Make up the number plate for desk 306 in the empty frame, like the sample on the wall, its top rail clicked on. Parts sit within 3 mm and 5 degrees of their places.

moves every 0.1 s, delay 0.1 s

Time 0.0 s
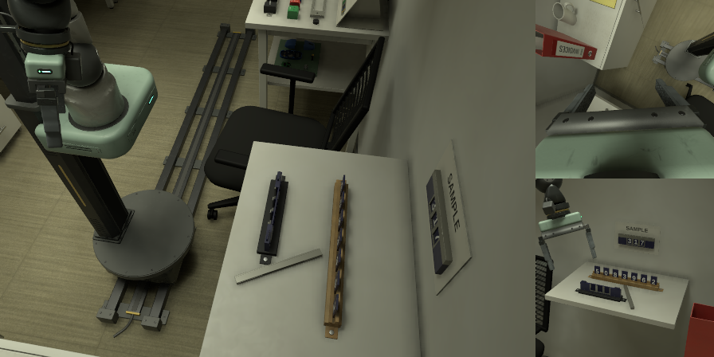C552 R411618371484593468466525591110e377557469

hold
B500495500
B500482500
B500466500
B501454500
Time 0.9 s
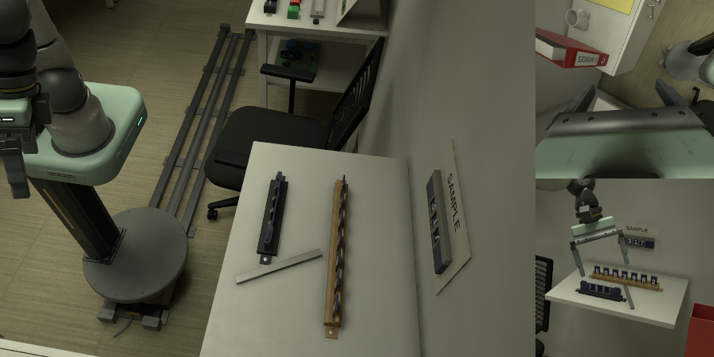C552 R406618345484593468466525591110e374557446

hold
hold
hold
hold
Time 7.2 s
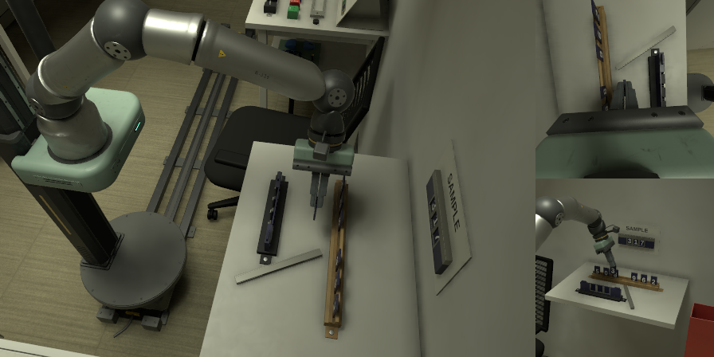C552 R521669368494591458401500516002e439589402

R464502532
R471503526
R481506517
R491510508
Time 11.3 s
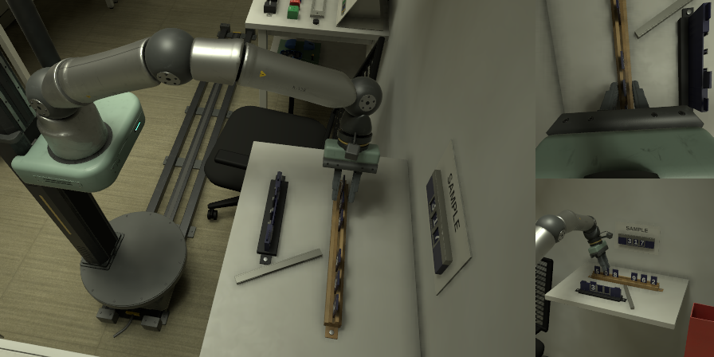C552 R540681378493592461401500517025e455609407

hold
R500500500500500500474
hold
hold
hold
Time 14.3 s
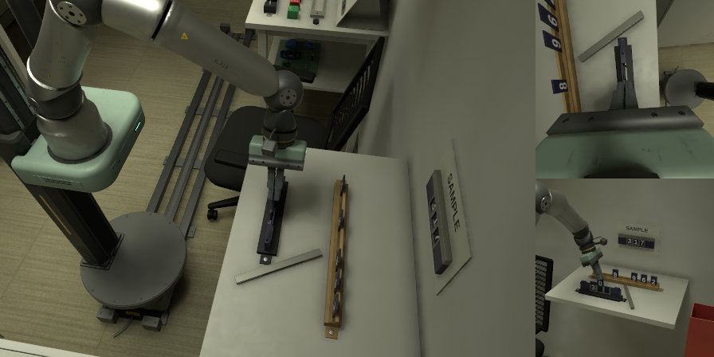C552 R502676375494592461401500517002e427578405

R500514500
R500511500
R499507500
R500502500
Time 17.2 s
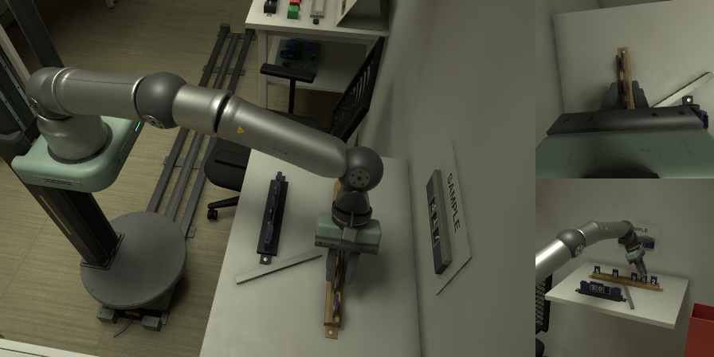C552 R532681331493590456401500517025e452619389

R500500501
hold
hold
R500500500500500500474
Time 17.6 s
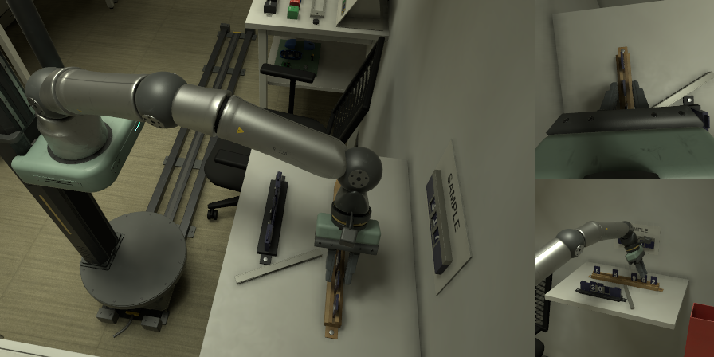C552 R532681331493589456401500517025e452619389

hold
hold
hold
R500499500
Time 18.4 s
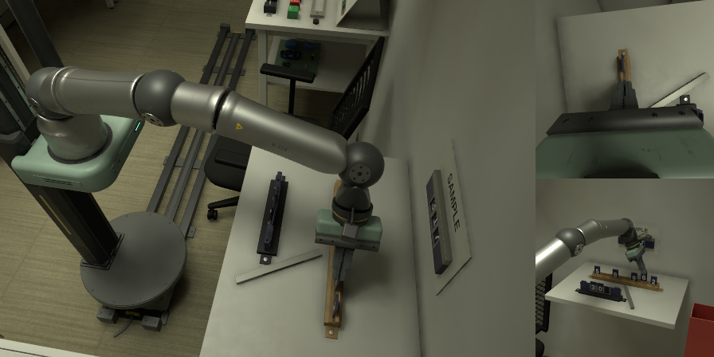C552 R532677331493589456401500517002e452618390

R486478516e483466502
R478489525e475456503
R471495532
R468498536
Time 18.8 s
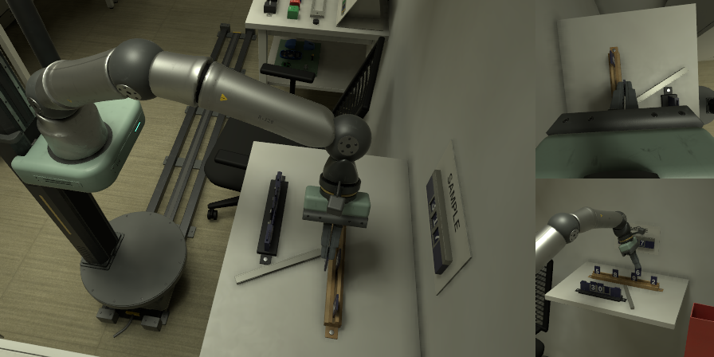C552 R525669339493589455401501517002e445604391

R467500537
R466501537
R467501536
R470501535
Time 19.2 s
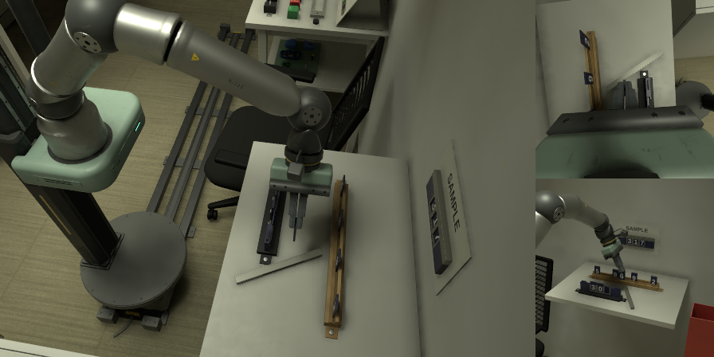C552 R510669356493589455401501516002e432586398

R476503528
R482505520
R490508511
R496509505
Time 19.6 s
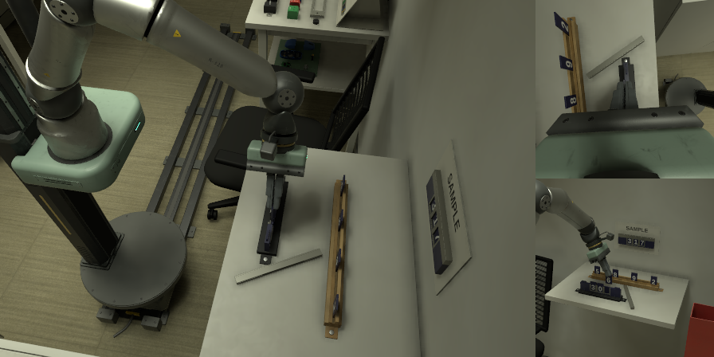C552 R500670367493589456401501517002e425577404

R500507501
hold
R500500500
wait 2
R500501500
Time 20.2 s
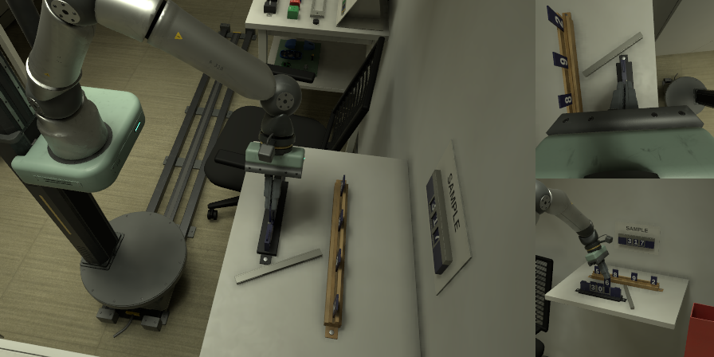C552 R500672367493589456401500517002e425577404

R500503500
R500508500
R500512500
R500515500
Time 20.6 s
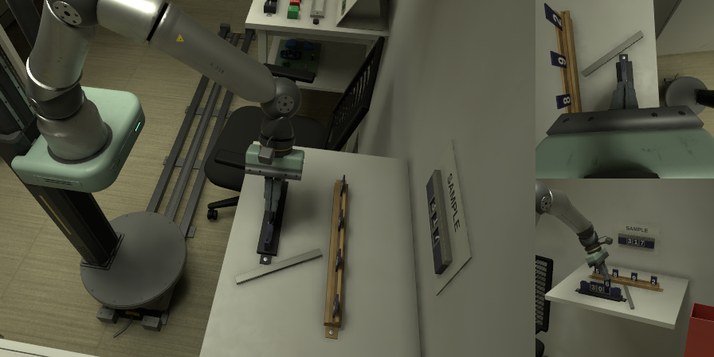C552 R500675367493589456401501517002e426578404

R500515500
R500514500
R500511500
R500507500
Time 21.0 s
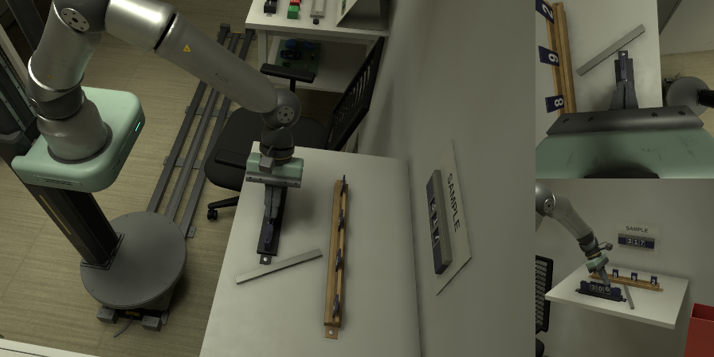C552 R500681367493589456401500517002e428580403

hold
hold
R500500500500500501523
hold
R500500500500500500500
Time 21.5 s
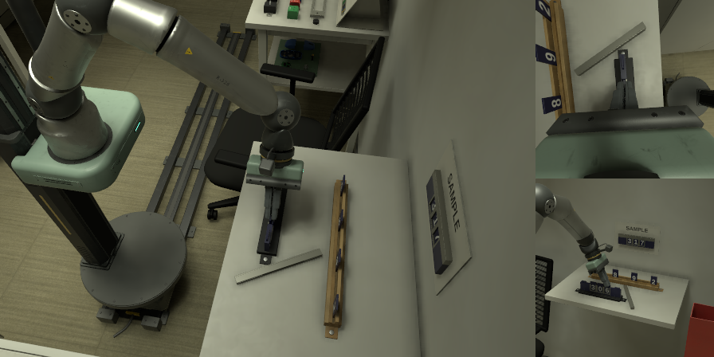C552 R500682367492589456401500517011e429580403

hold
R500499499
R500493499
R499487500500500500510
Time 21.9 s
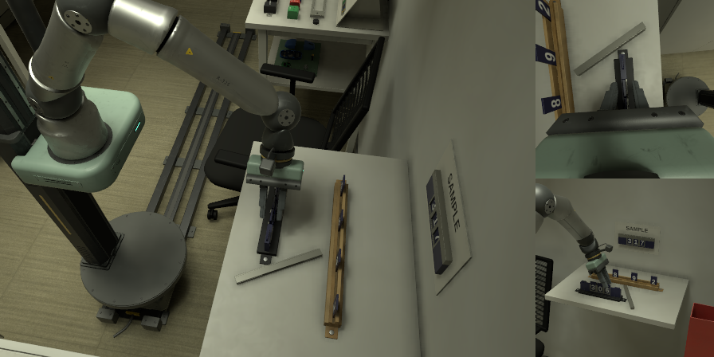C552 R500682367492589456401500517025e429580403

R498487501502502499500
R497490500505505499500
R492492497509511498500e490498488
R486494495512516496500
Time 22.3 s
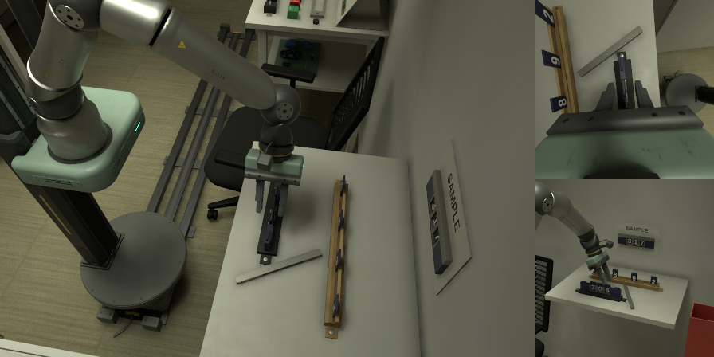C552 R499677367492591459402500520035e426579403

R479496490514518495500
R476498487515519494500
R475501481515519493500
R478503477515519491500
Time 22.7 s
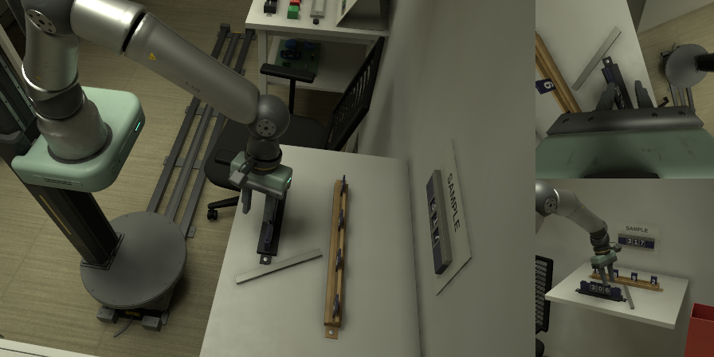C552 R491675363491598481411501545035e419576396

R483506474514519490500
R487509472513520490500
R494512472512520489500
R500513472511519487500
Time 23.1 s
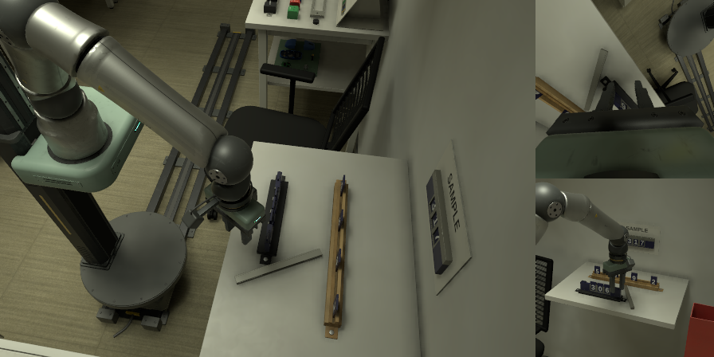C552 R483678352503600503428500570035e409577387

R505516475510519487500
R508518478509519487500
R509518485507517487500
R507516490505514489500
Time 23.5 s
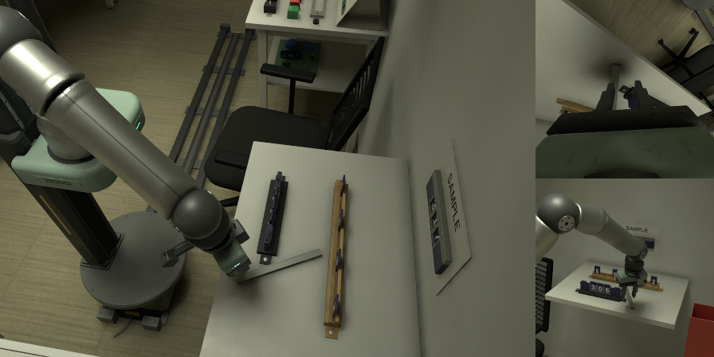C552 R485684341525596514452499588035e404583376

R505512495503510492500
R503507498501506495500
R501503500
hold
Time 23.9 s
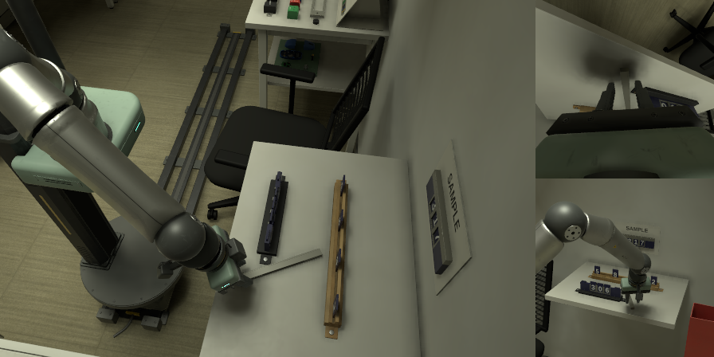C552 R487690338539591514467500594035e401586371

hold
hold
R500505501
R500510501
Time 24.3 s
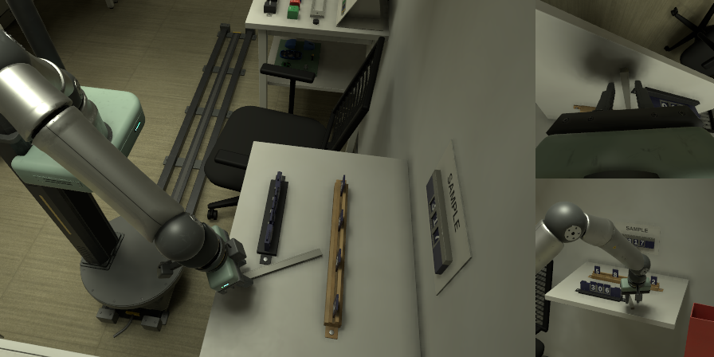C552 R487690338540591514467500594035e401586371

R500511501500501500500
R500509501500501500464
R499505501
hold
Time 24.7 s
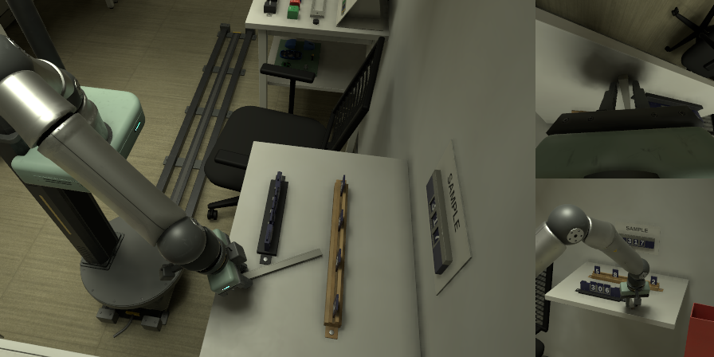C552 R487694339540591514468500595015e402587369

hold
R500499500
R500495500
R500490500501501500500
R499490502505505501500
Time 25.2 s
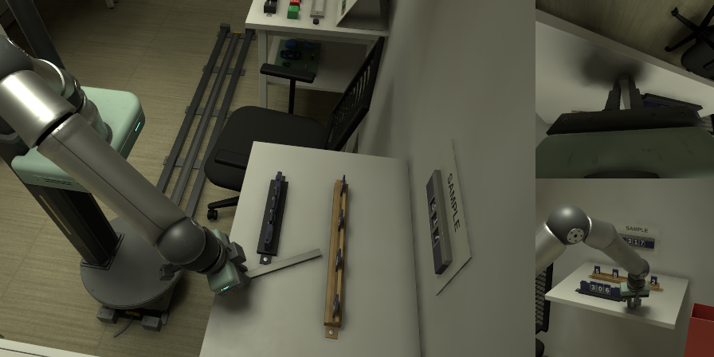C552 R487694339540591513468500595014e401587370

R497493503510510502500
R493495505514514503500
R490495508517517503500
R487495511519518502500
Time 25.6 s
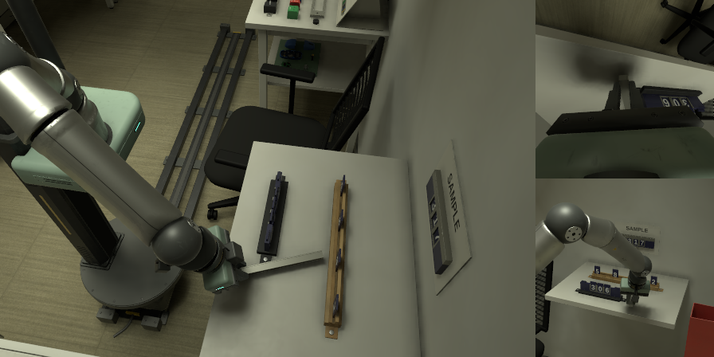C552 R485690340539590520481486597014e400586370

R485496512519518500500
R484497514519518499500
R484497516519518498500
R485498516519518497500
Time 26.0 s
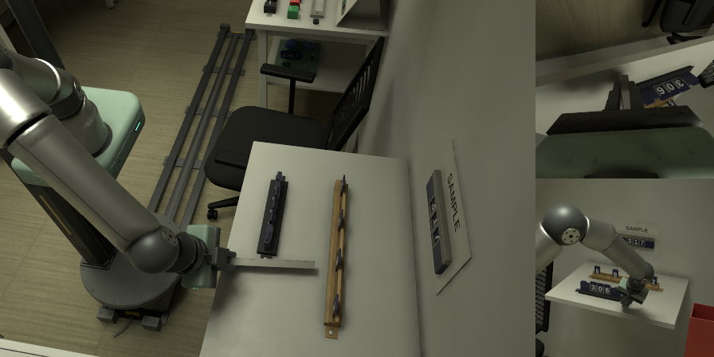C552 R479689346546582533508459591014e394585369

R486499516519518496500
R488500516518518494500
R491500515517518492500
R493501514517518491500e463514485
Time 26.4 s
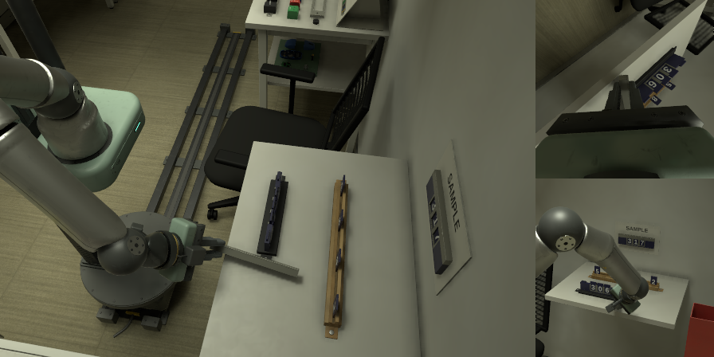C552 R473688353561568540528434570014e382585366

R496502513517518491500e460520482
R498502512516518489500e457529479
R501502511515518488500e452540476
R503502509514518487500e445559473
